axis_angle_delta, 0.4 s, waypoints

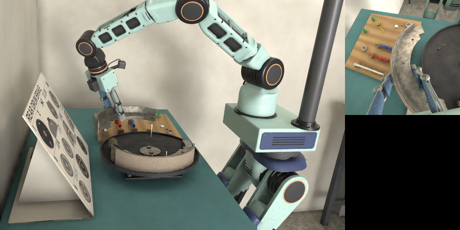R 499 -160 104, -36 -24 -90, -53 85 -1, 53. Base. Camera 631 1041 514, -26 -91 -32, -96 25 9

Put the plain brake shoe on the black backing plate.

position: -7.4 6.4 2.1; rotation: 0.02 0.03 -1.00 26.8; gripper: 3.8
base: 0.0 0.0 0.0
